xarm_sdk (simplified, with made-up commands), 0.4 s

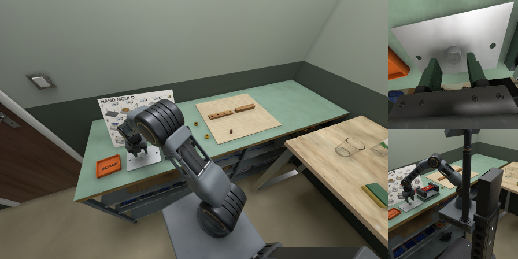R 507 206 61, -1 0 -100, -15 -99 0, 46. Base. Head -28 48. Camera 10 130 696, 59 -31 -74, -47 -88 0
arm.set_servo_cartesian([507.2, 206.5, 61.4, 179.9, 0.4, -8.6])
arm.set_gripper_position(415)
base.move(0.0, 0.0, 0.0)
head.move(-28.0, 47.9)

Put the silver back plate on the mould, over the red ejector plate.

arm.set_servo_cartesian([506.7, 205.7, 35.9, 179.9, 0.4, -8.5])
